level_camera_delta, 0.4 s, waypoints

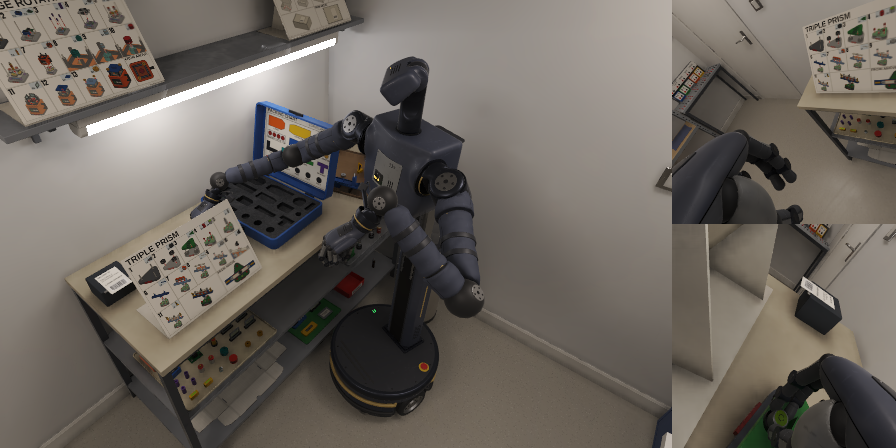R -497 1129 1284, 1 100 -9, -71 -6 -71, 10, tips 14 34 123, 24 59 125, 5 60 124, -10 41 57, -22 41 51. L 22 804 817, 0 100 0, 97 0 22, 21, tips 15 -29 125, 24 -65 125, 7 -65 125, -10 -41 66, -21 -39 60. Base. Camera 1192, 1 64 77, 100 -2 0

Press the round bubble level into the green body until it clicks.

R500497500500500500490t502522491i498488495m500490496r499502499l500500500 L500500500500500500501t500500500i500500500m500500500l499500499 B500500500
